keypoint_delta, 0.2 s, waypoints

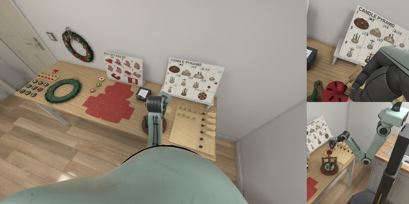R 38 635 445, -10 99 14, 56 -6 83, 0, tips 20 47 148, 23 65 150, 8 54 76, -13 52 67. Base. Camera 936, 0 80 60, 100 0 0

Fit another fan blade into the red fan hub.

R501501501499499499499499499t502509497i501491497m500500500r500500500
